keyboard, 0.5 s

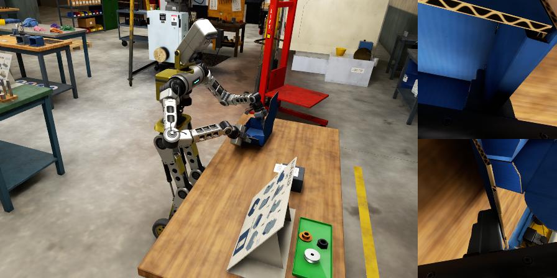R 259 805 1513, 69 58 44, 27 -77 58, 0. L 411 858 1820, 40 90 -19, 41 1 91, 9. Base. Camera 887, 2 47 88, 100 -4 0

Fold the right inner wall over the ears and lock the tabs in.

R> d24 r34 w53 i1 e3 l3 z50 L> x8
